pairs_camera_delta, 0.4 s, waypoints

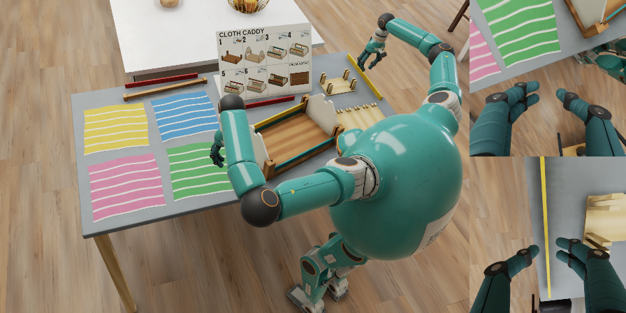R 617 -420 1899, -11 65 75, -95 16 -28, 26, tips 0 -22 146, 12 21 147, -12 21 146. L -20 16 1266, -5 63 77, 99 12 -3, 26, tips 0 22 145, 12 -21 146, -12 -21 147. Base. Camera 2090, 5 -64 -77

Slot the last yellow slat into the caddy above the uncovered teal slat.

R: position x=+0 y=+30 z=+27 rotation rx=-0.4 ry=-0.2 rz=+0.1 grip=+1 thumb thumb_x=+0 thumb_y=+0 thumb_z=+0 index index_x=+0 index_y=+0 index_z=+0 middle middle_x=+0 middle_y=+0 middle_z=+0 | L: position x=+0 y=+0 z=+0 grip=+1 thumb thumb_x=+0 thumb_y=+0 thumb_z=+0 index index_x=+0 index_y=+0 index_z=+0 middle middle_x=+0 middle_y=+0 middle_z=+0 | base forward=+0 left=+0 turn_left=+0.0
